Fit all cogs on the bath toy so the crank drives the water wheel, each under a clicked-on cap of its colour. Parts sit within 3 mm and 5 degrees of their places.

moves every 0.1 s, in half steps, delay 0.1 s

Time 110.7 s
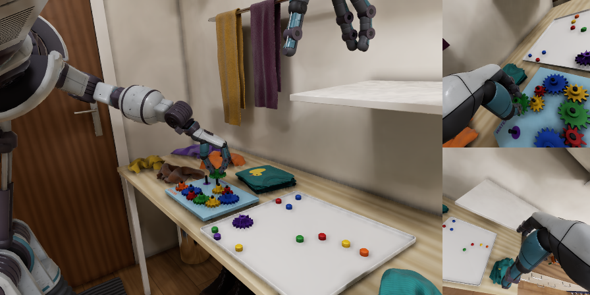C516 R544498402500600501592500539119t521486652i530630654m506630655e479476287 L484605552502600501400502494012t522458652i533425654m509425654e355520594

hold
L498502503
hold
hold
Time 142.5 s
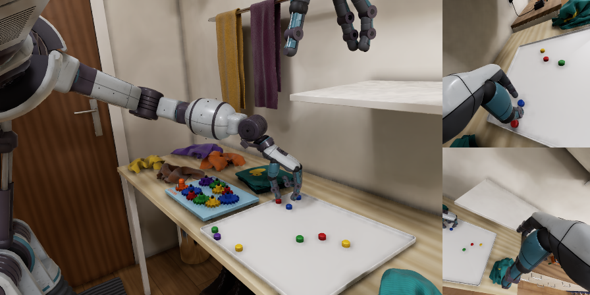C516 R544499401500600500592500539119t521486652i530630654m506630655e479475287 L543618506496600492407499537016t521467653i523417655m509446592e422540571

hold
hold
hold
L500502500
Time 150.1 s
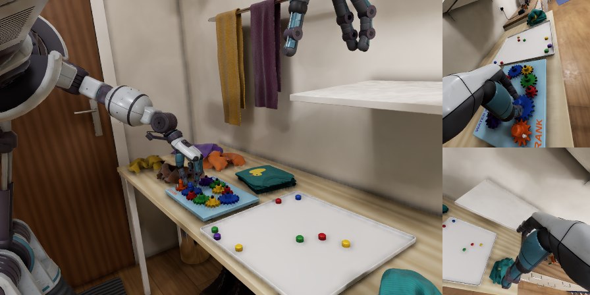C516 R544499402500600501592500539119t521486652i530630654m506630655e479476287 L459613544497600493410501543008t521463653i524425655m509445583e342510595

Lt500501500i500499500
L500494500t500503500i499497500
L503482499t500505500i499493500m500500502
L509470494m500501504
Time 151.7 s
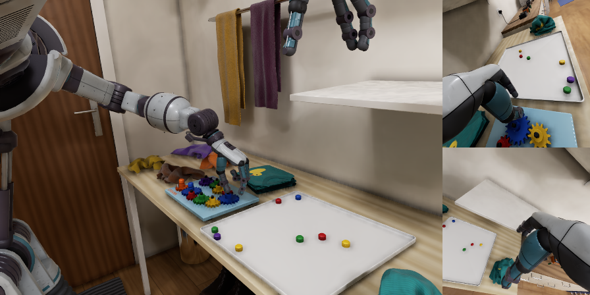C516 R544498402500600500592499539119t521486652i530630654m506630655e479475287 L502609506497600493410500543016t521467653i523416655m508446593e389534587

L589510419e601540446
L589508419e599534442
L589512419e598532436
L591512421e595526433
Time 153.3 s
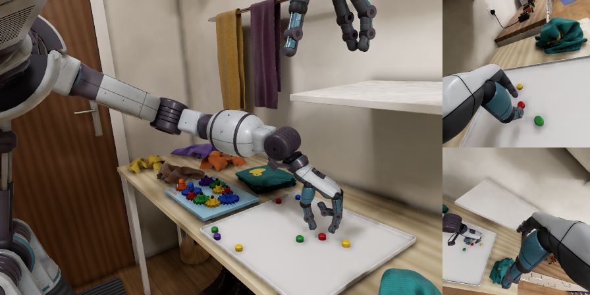C516 R544498402500600500592500539119t521486652i530630654m506630655e479475287 L559619456497600493410500543016t521467653i523416655m508446593e448549541

L498504499
L498506499
L499510497
L501510498
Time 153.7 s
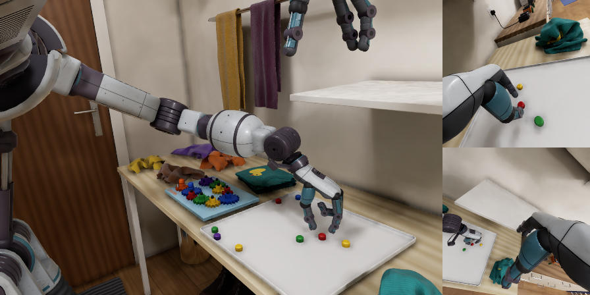C516 R544499402500600501592500539119t521486652i530630654m506630655e479475287 L559620456497600493410501543016t521467653i523416655m508446593e447549541

L500510500
L502510501
L500512500
L500512500
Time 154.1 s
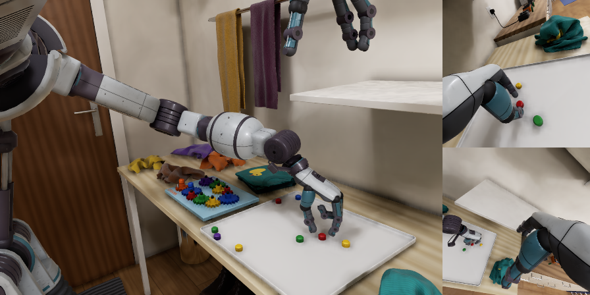C516 R544498402500600501592500539119t521486652i530630654m506630655e479475287 L559622456497600493410501543016t521467653i523416655m508446593e447550540

L500512500
L500512500
L500512500
L499512502
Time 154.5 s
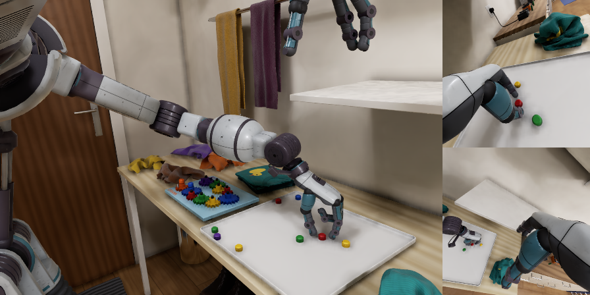C516 R544498402500600501592500539119t521486652i530630654m506630655e479475287 L559624456497600493410501543016t521467653i523416655m508446593e447551540

L500500500
hold
L500500500i500500499
hold
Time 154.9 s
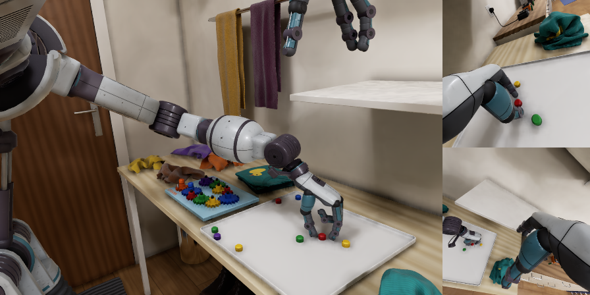C516 R544499402500600500592500539119t521486652i530630654m506630655e479475287 L559625456498600493410501543015t521467653i523417655m508446593e447552539

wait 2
Li499499500
Lt500496500i500502500
Li500506501
Lt500496500i501509501
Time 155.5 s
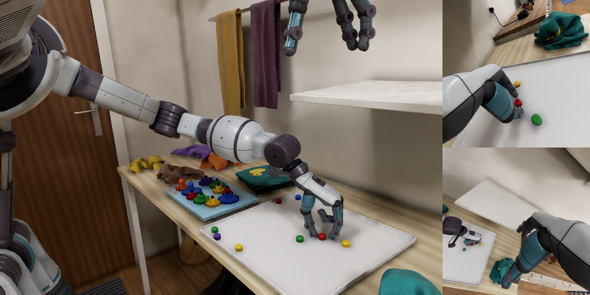C516 R544498402500600501592500539119t521486652i530630654m506630655e479475287 L559625456497600493410501543014t521466653i523417654m508446593e447552539

Lt500496500i500504500
Li501504499
Lt500501500i500503499
Lt500498499i501507499m500500498
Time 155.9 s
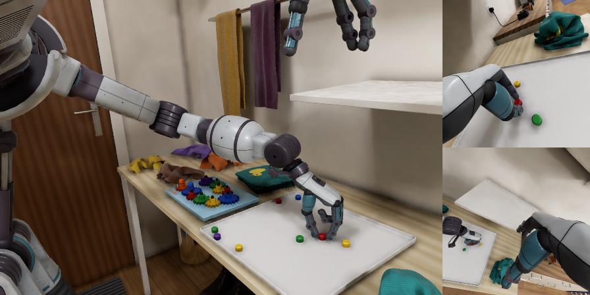C516 R544498402500600501592500539119t521486652i530630654m506630655e479475287 L559625456497600493410501543007t521462653i524423655m508446593e447552539

Lt501496499m500501496
L500498500i501504499
L500494500t501495499i501504499m500500496
L499482502m500500496
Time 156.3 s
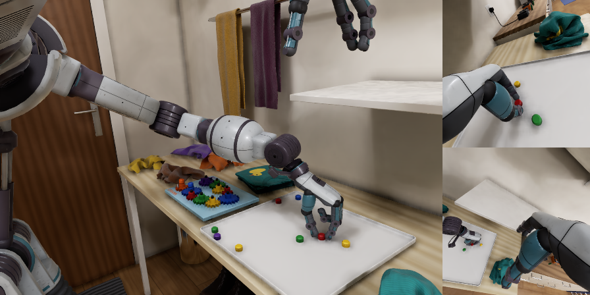C516 R544498402500600501592500539119t521486652i530630654m506630655e479475287 L559625456497600493410501543006t521463653i524426655m509447590e447552539

L498470503i500504499m500500496
L484458514m500500497
L464454527
L438462548500502500500m500499498
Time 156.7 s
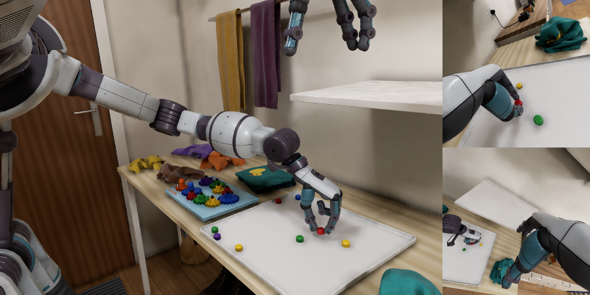C516 R544498402500600501592500539119t521486652i530630654m506630655e479475287 L557619456498600493410501543006t522463653i524426655m509446585e446550542

L420476563e435486580
L408490570499504502500e425486585
L407494571499504502500e421486580
L408496569499504502500e417486575
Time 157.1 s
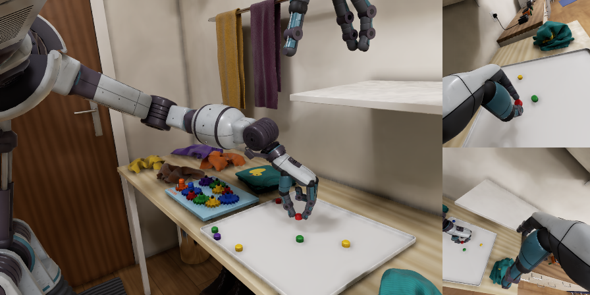C516 R544498402500600501592499539119t521486652i530630654m506630655e479475287 L543613468498600493410501544007t522463653i524426655m509445583e434547557

L408494570499504502500
L408492569501506503500
L407494571501506503500
L410492571499506502500
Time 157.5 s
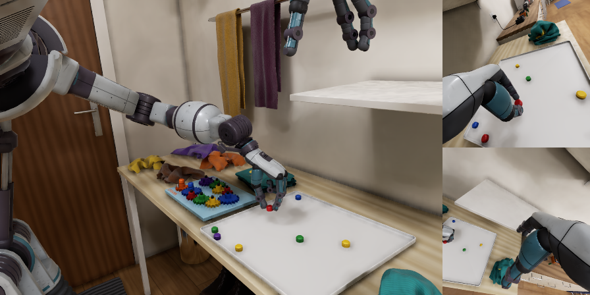C516 R544499402500600501592500539119t521486652i530630654m506630655e479475287 L524612482498600493412501547007t522463653i524426655m509445583e416544572

L407496571499506502500e405464556
L407494571e406458551
L408494570501504503500e403456547
L408494570498506503500e402456542
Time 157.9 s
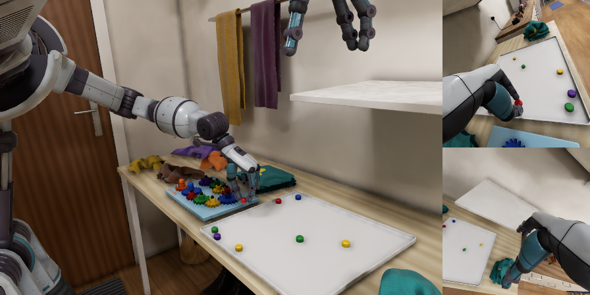C516 R544498402500600501592499539119t521486652i530630654m506630655e479475287 L505610496498600494414501550007t522463653i524426655m509445583e396537584

L408494570499506502500e401452536
L409494572499504502500e399448533
L407496571501504503500e400446526
L407498571501504503500
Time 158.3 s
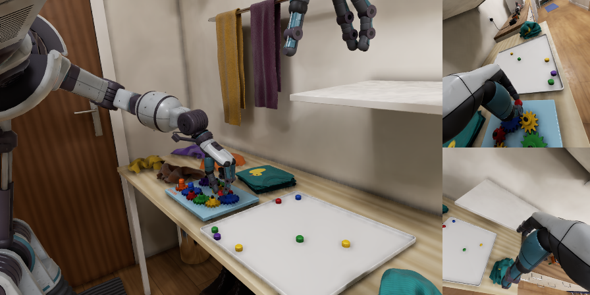C516 R544498402500600501592499539119t521486652i530630654m506630655e479475287 L487608510498600493415502553007t522463653i524426655m509445583e375528592

L409494568499504502500
L419496564499504502500
L430500555
L451506540
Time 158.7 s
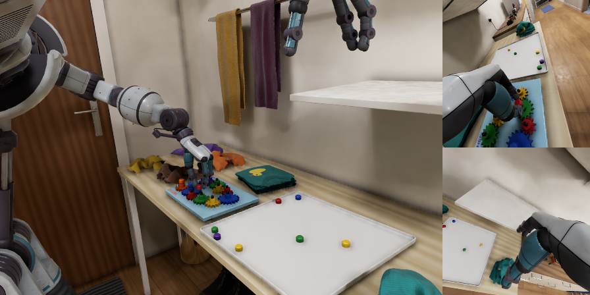C516 R544498402500600501592500539119t521486652i530630654m506630655e479475287 L468608524497600493417501555007t522463653i524426655m509445583e355517595

L469508523
L488506511
hold
L500502500
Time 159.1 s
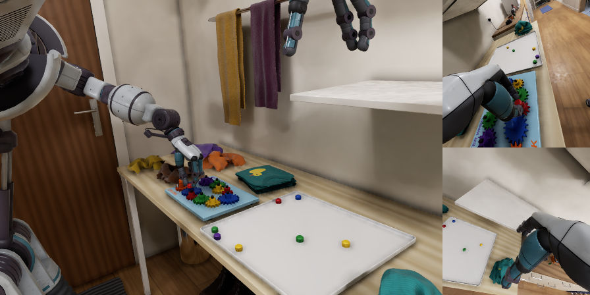C516 R544498402500600501592500539119t521486652i530630654m506630655e479475287 L460609530497600493417501556007t522463653i524426655m509445583e347512595

hold
hold
L500502500
L503506499
L503508499
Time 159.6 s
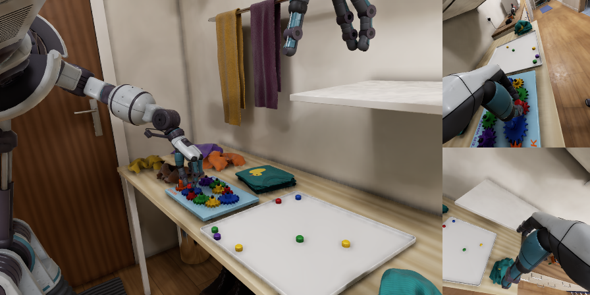C516 R544498402500600501592500539119t521486652i530630654m506630655e479475287 L460609530496600493417501556007t522463653i524426655m509445583e347513595

L503508499
L502508501
L502510501
L500512500
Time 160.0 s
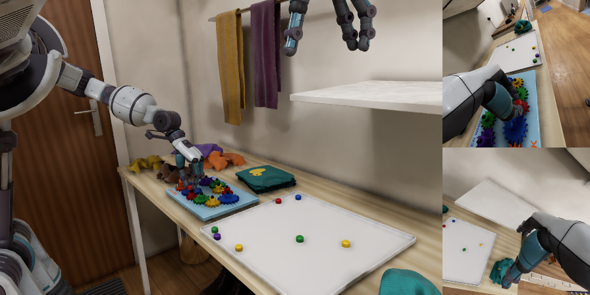C516 R544498402500600501592500539119t521486652i530630654m506630655e479475287 L461611530496600493417501556007t522463653i524426655m509445583e348513595

L500512500
L500510500
L500510500
L500508500
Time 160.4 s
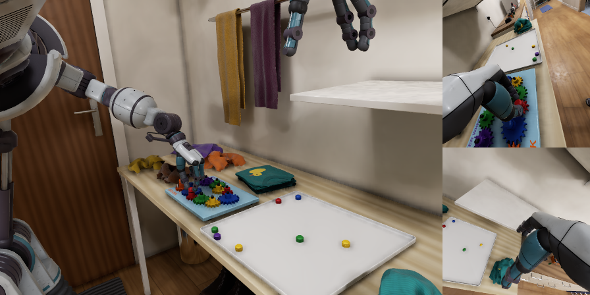C516 R544498402500600501592500539119t521486652i530630654m506630655e479475287 L461613530496600493417500556007t522463653i524426655m509445583e349515595

hold
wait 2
Lt500497499i500502499
L499502502t500499500i500501500
L499500502t500501500i500499500
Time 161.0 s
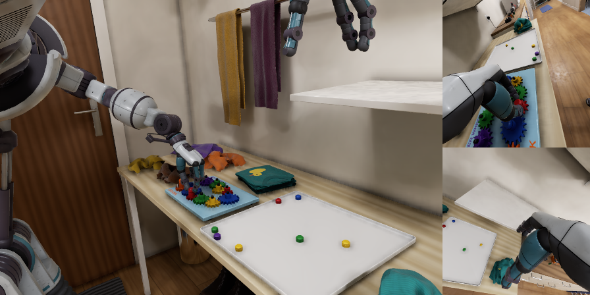C516 R544499402500600501592500539119t521486652i530630654m506630655e479475287 L461613530496600493417500556007t522463653i524425655m509445583e349515595

L500498500
L500498500t500501500i500499500
L500496500t500501500i500499500
L501484498t500504500i499496500
L506472494500502500500t500505500i499492500m500500503
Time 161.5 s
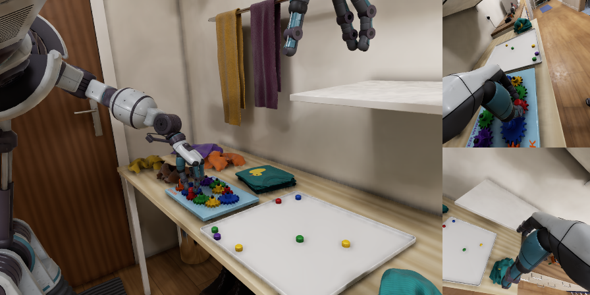C516 R544498402500600501592500539119t521486652i530630654m506630655e479475287 L461613530496600493417500556009t521464653i524424655m509445583e349515595

L527470477i499494500m500499504
L548480455500502500500t500501500m500499505e554520501
L569492437500504500500t500499500m500499504
L581500428500506500500
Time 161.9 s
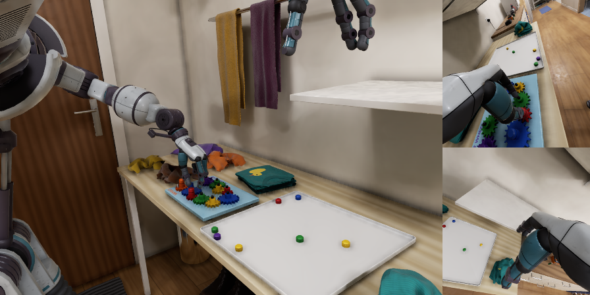C516 R544498402500600500592499539119t521486652i530630654m506630655e479475287 L466608525496600493418501557018t521469653i523417655m509445587e353516595

L584506423500506500500t500499500m500500503
L586506422500506500500
L583506422500506500500e606546475
L583508422501506498500m500501502e606542471
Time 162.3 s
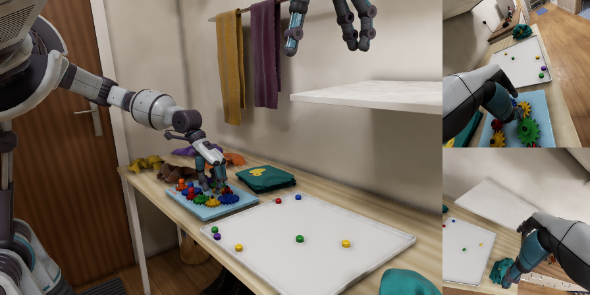C516 R544499402500600500592500539119t521486652i530630654m506630655e479475287 L483609511495600493420500560017t521468653i523417655m509445591e374527592

L583510422501506498500e603540466
L582512424500508500500e601538460
L584510423499508497500e600534455
L583512425499508497500e598530451
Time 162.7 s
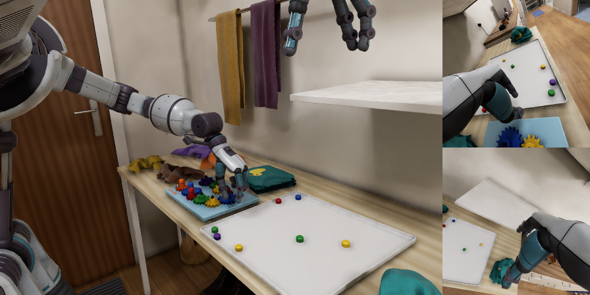C516 R544498402500600500592500539119t521486652i530630654m506630655e479475287 L499611495495600494423500564016t521468653i523417655m509446593e396535585

L582512424501506498500
L582510424500506500500
L583510422498506499500
L583512422499506497500
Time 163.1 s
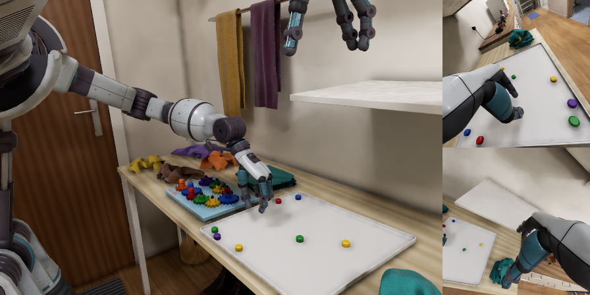C516 R544498402500600500592500539119t521486652i530630654m506630655e479475287 L517613479494600494426500568016t521468653i523417655m509446593e416541574

L582512424501506498500e587514430
L581512426501506498500e584508428
L572512435e570508431
L559516445499502497500e555510440
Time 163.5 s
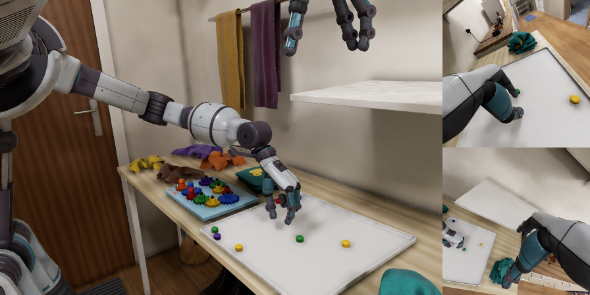C516 R544498402500600500592500539119t521486652i530630654m506630655e479475287 L533616464494600494430500571016t521468653i523417655m509446593e435544559

L539516465
L522516481
L508510495
hold
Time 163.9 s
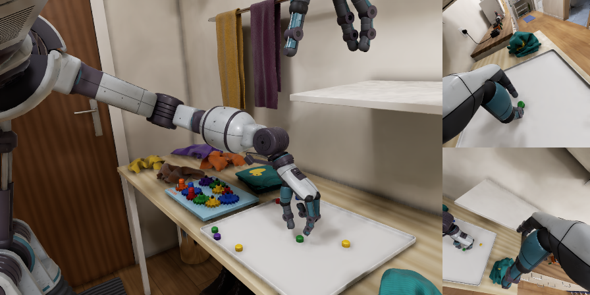C516 R544499401500600500592500539119t521486652i530630654m506630655e479475287 L543619455494600494430500572016t521468653i523417655m509446593e443546550

hold
hold
hold
L498504499
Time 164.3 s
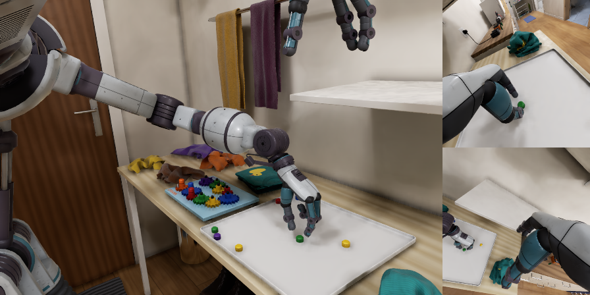C516 R544498402500600501592500539119t521486652i530630654m506630655e479475287 L543619455495600494430501572016t521468653i523417655m509446593e443546549

L496510500
L497512501
L500512500
L501510498
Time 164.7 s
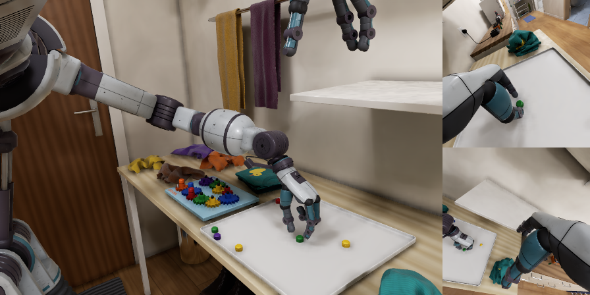C516 R544498402500600501592500539119t521486652i530630654m506630655e479475287 L542621455495600494430501572016t521468653i523417655m509446593e442547549

L498512499
L500512500
L499512502
L500512500
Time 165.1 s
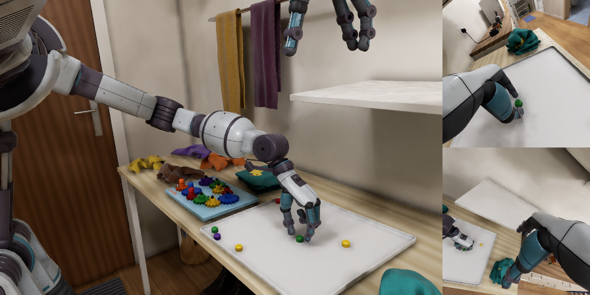C516 R544498402500600501592500539119t521486652i530630654m506630655e479475287 L542623455495600494430501572016t521468653i523417655m509446593e442548549

L500512500
L500512500
L500500500
hold
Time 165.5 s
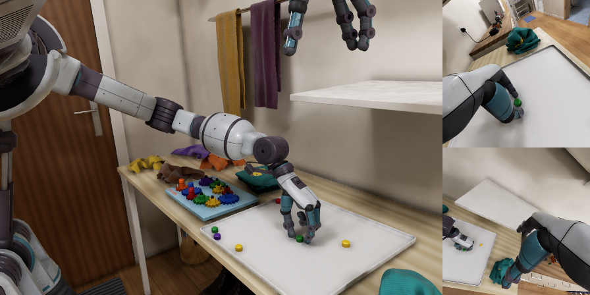C516 R544498402500600501592499539119t521486652i530630654m506630655e479475287 L542625455495600494430501572016t521468653i523417655m509446593e442549548

hold
hold
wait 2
Li500501500
Lt500496500i501505500
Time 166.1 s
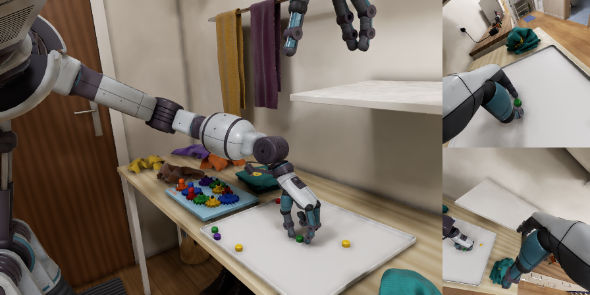C516 R544498402500600501592500539119t521486652i530630654m506630655e479475287 L542625455495600494430501572016t521467653i523417655m509446593e442549548

Lt500495500i501506500
Li501506500
Lt500496500i500505500
Lt500496500
